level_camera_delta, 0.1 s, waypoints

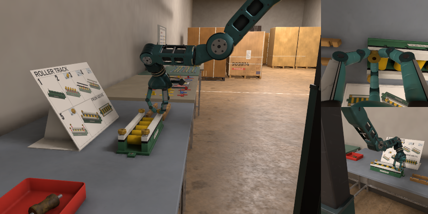R -2 270 1080, -1 100 0, -57 -1 -82, 21, tips 0 -19 151, 15 9 151, -17 10 151. Base. Camera 349, 0 23 97, 100 0 0

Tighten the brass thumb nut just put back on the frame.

R500499500500532500486t500514493i484491491m518490490 B499500500
